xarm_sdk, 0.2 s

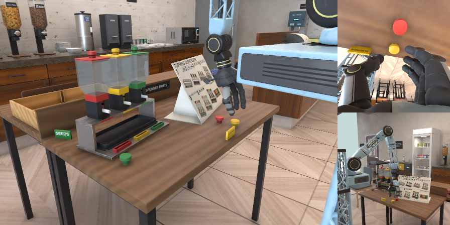R 455 -127 86, -25 -14 -96, 42 -91 3, 53, tips 0 -39 176, 30 37 178, 0 37 178, -30 37 178. Base. Camera -181 686 409, 76 -56 -33, -59 -81 -1
arm.set_servo_cartesian([454.7, -127.3, 86.2, 178.5, 16.5, 24.6])
arm.set_gripper_position(293)
arm.move_thumb(0.0, -38.9, 175.6)
arm.move_index(30.3, 36.7, 178.0)
arm.move_middle(0.0, 36.9, 178.3)
arm.move_ring(-30.3, 36.9, 178.3)
base.move(0.0, 0.0, 0.0)

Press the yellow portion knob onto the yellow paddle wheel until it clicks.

arm.set_servo_cartesian([449.8, -133.6, 71.7, 178.1, 16.5, 24.4])
arm.set_gripper_position(295)
arm.move_thumb(0.0, -39.3, 175.5)
arm.move_index(30.3, 36.8, 177.9)
arm.move_middle(0.0, 37.3, 178.3)
arm.move_ring(-30.3, 37.1, 178.3)
